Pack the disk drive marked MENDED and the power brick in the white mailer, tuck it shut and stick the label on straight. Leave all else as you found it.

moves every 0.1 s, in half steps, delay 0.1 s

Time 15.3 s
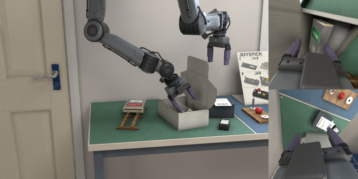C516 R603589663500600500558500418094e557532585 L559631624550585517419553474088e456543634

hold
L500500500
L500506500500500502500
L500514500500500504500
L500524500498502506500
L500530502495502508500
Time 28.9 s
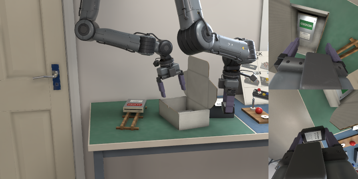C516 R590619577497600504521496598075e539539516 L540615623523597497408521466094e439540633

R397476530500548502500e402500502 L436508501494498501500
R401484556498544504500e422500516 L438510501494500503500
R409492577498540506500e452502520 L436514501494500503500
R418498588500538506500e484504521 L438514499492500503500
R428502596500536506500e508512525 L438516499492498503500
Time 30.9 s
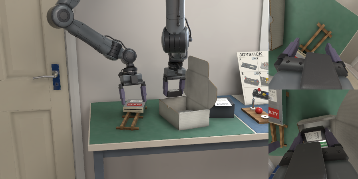C516 R545623647496599513595500531075e536544554 L497626622511595472407500464094e420525613

hold
R500502500
R504514500
R510530503
R514548505502500498500
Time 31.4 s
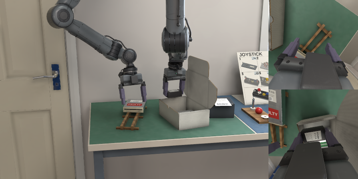C516 R545625647496599513595500530075e537544555 L497626622511595472407500464094e420525613

R513562507
R510568503
R506566502
R502556500
R500542500
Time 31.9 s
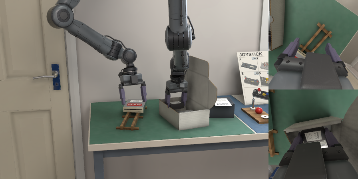C516 R548643648496599514595499530075e540543564 L497626622511595472407500464094e420525613

R500526500
R500514500500500500517
R500506500
R500502500
hold
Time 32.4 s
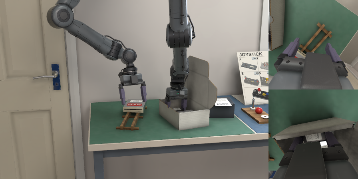C516 R548648648496599514595499530085e541542567 L497626622511595472407500464094e420525613

hold
hold
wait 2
R500480498
R498458498
R496436498
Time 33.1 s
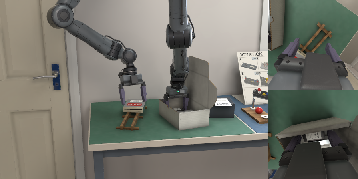C516 R548644648497599514595499530092e540543563 L497626622511595472407500464094e420525613

R494420500
R496416496502500500500
R499422490508500499460 L502498504500500498460
R506440472516500495460 L514494521503502490460
R514458451523500494460 L528488547504502480460
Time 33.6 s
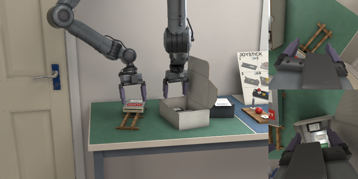C516 R547623645498598520595496530092e537545548 L498625624514595473407503464094e420525613

R521474421522500496500 L546484578506502474500e526516502
R526486400520500498500 L558480599508502477460e537528513
R533492390514500499460 L563478610509500483469e548540530
R535494389510500501469 L563480610509498491500e557544539
R537494389508500501500 L565480606508498501500e570546546
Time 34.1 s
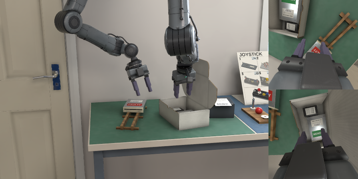C516 R555618619500593536595489529052e535539516 L513620651530593479409522466054e431533618

R542494387506500502500 L570480600507498507500e584546551
R549492392506500504500 L576478595505498510500e596542554
R553490398505500506500 L581476587505500514500e606534557
R564486407503500508500 L590472576505500516500
R575480422503498510500 L595468560502502520500
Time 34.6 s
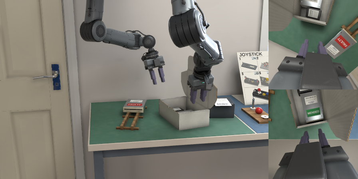C516 R569615590496591540596492528036e540527495 L535614675520597485407514466036e459543633

R582474455505498512500 L597466542500504520500
R582472485503498512500 L590468526500504518500
R560476505503498508500 L565476513499504514500
R537484511501498506500 L542486505499502508500
R515494507 L520494500
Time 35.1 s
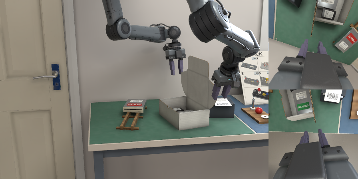C516 R587609585487589543595499530036e554525496 L556607682506598484405500469036e482542645

R507498507 L508498501
L502500500500500500500
R500500500
hold
hold
R497500510 L501500490
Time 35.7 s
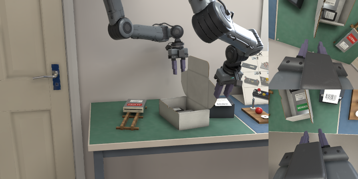C516 R588608585487589543595500530036e555525497 L557606682505599484405500469036e483542646

R494502520 L506502480
R491504531 L511504469
R489504537502500500500 L511504463
R489502539 L511504463498502500500
R489504531 L511504469
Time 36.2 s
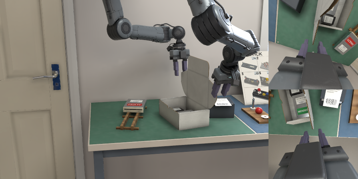C516 R585609593486589544595500530036e555529502 L559607675505599484405500469036e481543644

R494502524 L508502479
R495502514500498500464 L503500486500500500464
L500500494
hold
hold
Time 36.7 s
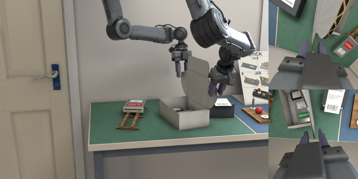C516 R584610597486589544595500531029e556530505 L560608670505598483405500470036e481543643

hold
hold
hold
hold
R500500500500502500500 L500500500500498500500
R496500500500510500500 L498500498500490500500
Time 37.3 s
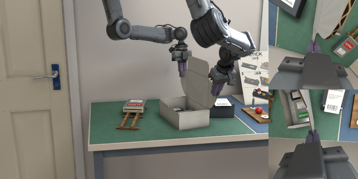C516 R584610597486589544595500530006e555530504 L560608670505598483405500470006e481543643

R492500499500520500500 L494500496500480500500
R484500499500532500500 L489500493500468500500
R480500498500540502500e431504484 L485500491500460500500
R476500500500544502500e423504488 L483500489500456500500
R476500504500546500500e425500490 L485500487500454500500
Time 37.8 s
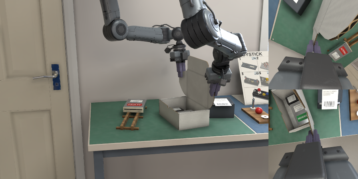C516 R581610596498589546600500504006e541531501 L558608669509598485416500446006e474544640

R477498506500546500500e426500494 L487500485500454500500
R477498508500544500500 L489500483500456500500
R479498512502544498500 L489500483500456500500
R479498512502544498500 L492500481500456500500
R479498514500544500500 L492500479500456500500
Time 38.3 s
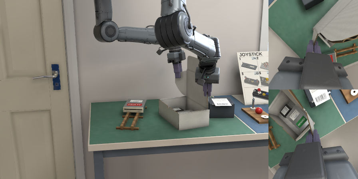C516 R575610597517589542593500462006e522530501 L554608666515598490447500415006e463544638

R481498516500546500500 L494500479500456500500
R483500517500546500500 L494500479500456500500
R483500517500544498500 L496500480500456500500
R485500517500544498500 L498500480500456500500
R484500519502544498500 L498500480500456500500
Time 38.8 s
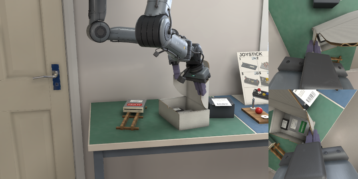C516 R570610600533589531568500427006e510533510 L553607661517598498486500401006e455544642

R484502519502542496500 L498502480500458496500
R485504517502538494500 L496504480501462492500
R483506515505534490500 L492506481501466488500
R483510513505530484500 L490508481501470484500
R481514508508524479500 L485514483504476478500e455490510
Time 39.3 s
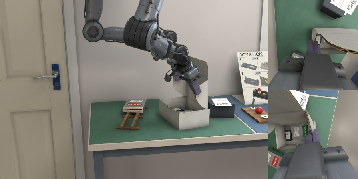C516 R566611604548585520537501407006e501534523 L551608657524597506523500403006e447543647

R480518504510516475500 L481518484506484472500e445488505
R480522498510508471500 L477522486509492469500
R480524496511504467500 L477524490511496469500
R482526497511502465500 L479528492511498469500
R484528497511500467500 L481528492511500467500
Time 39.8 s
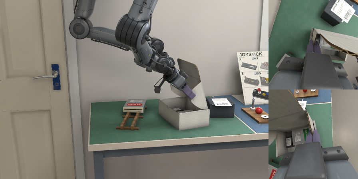C516 R561616604572567521527502404006e497533527 L546613654549586516534499406006e432539648

R488526497510498471500 L483528493508502471500
R490520499508498475500 L486524495508502475500
R494514501505500482500 L490518495505500482500
R498508502503500490500 L492512497503500490500
R500504502
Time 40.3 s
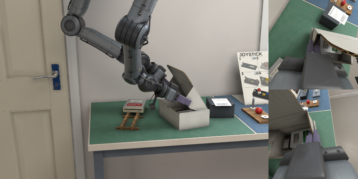C516 R557621603585546525527503404006e496535534 L542618652568570522533498406005e427537648

hold
R502500502500500500500 L498504498500500500500
hold
hold
L498504498500500502519
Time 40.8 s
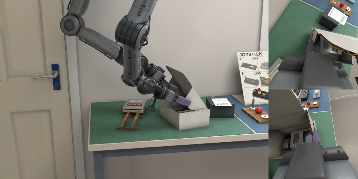C516 R557621603585545526527503404006e496535535 L542618652569569522533498406005e427537648

hold
hold
hold
L500502498
hold
L498498502
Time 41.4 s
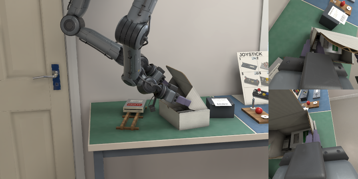C516 R557621603585546525527503404006e496535535 L542619652568570522533498406024e427537647

L488486499500502500500
L474470494502504502500
L461454489503506508500
L451442484505510516500
L454436478510524525500
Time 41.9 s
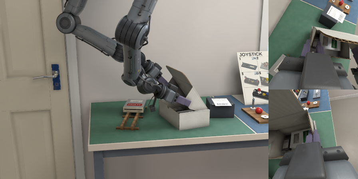C516 R557621603585546526527503404006e496535535 L535611650566573521530501404024e418532649

L462438473512538529500
L470442471511546531500
L474444472511548531536
L478446472512550529500
L486450473510552529500
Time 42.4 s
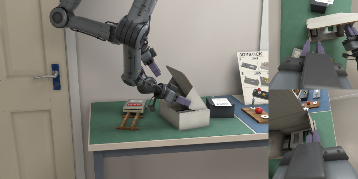C516 R557621603585546526527503404006e496535535 L525593642547588506484515402024e414528659

L502458474510552527500
L520466476510552525500
L530470476510554527500
L532470477510554527500
L536472477510552525500
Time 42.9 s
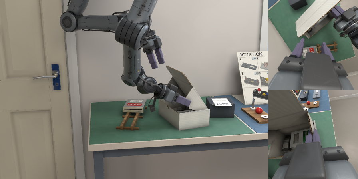C516 R557621603585546526527503404006e496535535 L529584635526597497440514422060e430537660

L540478479510550523500
L550492482508544519500
L559506485507538515500
L567518488505530512500
L573528488503524510500
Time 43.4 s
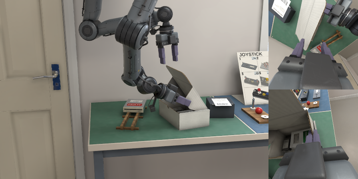C516 R557621603585546526527502404006e496535535 L542581630507600499411506455060e454544651

L569532488501522508500
L555532489501518506500
L519530490502510504500
L487526491
L471530492
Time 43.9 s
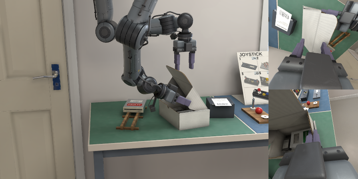C516 R558621603585545526528502404006e496535535 L555589627500600500405500470060e466545647

L471534492
L474540494
L480546496
L488548499
L496546502
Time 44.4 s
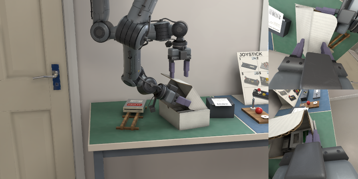C516 R557622603585545526528502404006e496535535 L549599625500600500405500470060e461545647

L502538502
L504528502
L502516502
hold
L498508502500500500500
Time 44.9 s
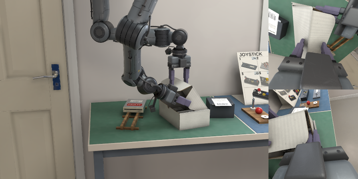C516 R558622603585546526527503404006e497535535 L549606625500600500405500470061e461545647

L498506502
hold
R500498500500500500514
hold
hold
hold
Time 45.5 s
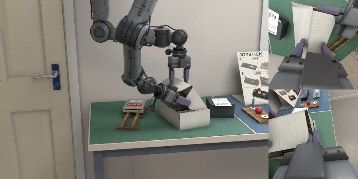C516 R558621603585546526527503404019e497535535 L549606625500600500405500470061e461545647

hold
hold
R496500498
R482492495
R463480489
R439468481 L500506504500500498500
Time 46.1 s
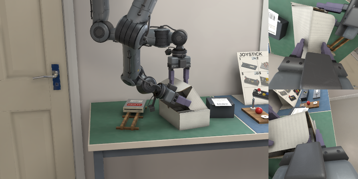C516 R555620602585546526527503404020e494533533 L549606625500600500405500470061e461545647

R424460478 L502510504502500494500
R424460478 L502514502503500492500
R437466483 L504516504503500490500
R457476486 L504520504503500490500
R473486492 L504522504503500492500
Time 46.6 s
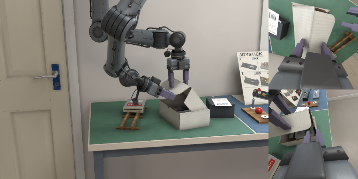C516 R536610597585546526528503404020e484525526 L549609625505600501405505470061e459545650

R490492497 L506524504502500494500
L506524504502500494500
L504526504502500494500
L504526504502500494500
L502526502505500490497
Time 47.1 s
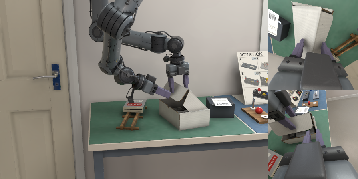C516 R534609596585546526527502404020e483525526 L550615625510599503405510470061e460544652

L502528502505498486500
R500500500 L500526502505500482509e492496529
L498524502506500480500
L494522500508500479500
L494522500508500481500
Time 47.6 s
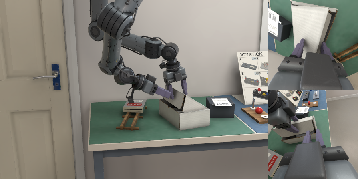C516 R534609596585546526527503404020e483525526 L549621625524597507408525471060e458543661

L494520500505500486500
L494516500502500494534
L492512499498500506500
L492506497495500516500
L488504497494500520500
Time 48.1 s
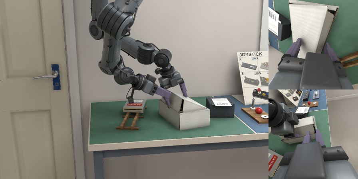C516 R534609596585546526527502404020e483525526 L547625625529595509409530471094e457543661

L486506497494500522500
L478510494492500523500
L475514492492500521500
L474516494494500520500
L480516496496500520500
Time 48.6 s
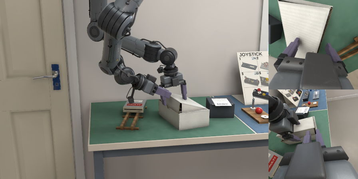C516 R534609596585546526527502404020e483525526 L543627623509600502405509470094e457544652

L488516497497500516500
L494516498497500510500
L494516498498500506500
L496516498
L496512500500500504500
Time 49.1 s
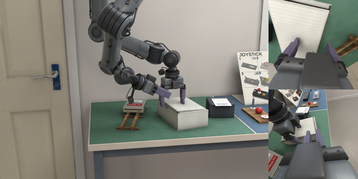C516 R534609596585546526527502404020e483525526 L541630623502600500405502470094e459545648

L496508500
hold
hold
hold
R514502503497490492516 L496484500
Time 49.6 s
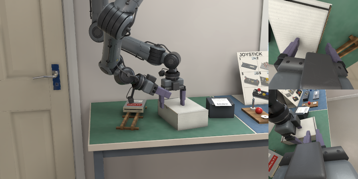C516 R534609596585546526527502404020e483525526 L541631623501600500405501470094e460545648

R529504508491480483500 L496464500
R549504514486470477500 L502446500
R560502521480462470500 L502440500
R565504519479460466500 L502452498
R563504519479458466500e589530469 L500470500
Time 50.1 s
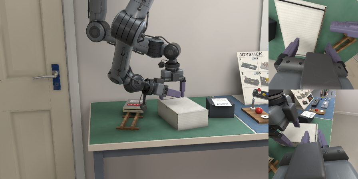C516 R547610600584530545552480417036e498532520 L541618623500600500405500470094e456544649

R562504521479458468500
R563504519479460468500 L502498500
R561504519479460466500
R561504519479460466500 L500500500
R561506519479460466500
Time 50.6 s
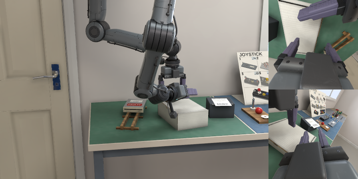C516 R564611606569518570566446449036e523537513 L541617623500600500405500470094e456544649

R559508519479460466500
R557508517479460466500
R557510517479460466500
R555512515479462466500
R555514513479462464500
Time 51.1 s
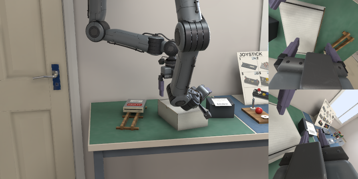C516 R580614611544515589555418487036e548536511 L541617623500600500405500470094e456544649

R551518512479460464500
R553520510477460466500
R551524508477462466500
R550526506477462466500
R544528506476464470500
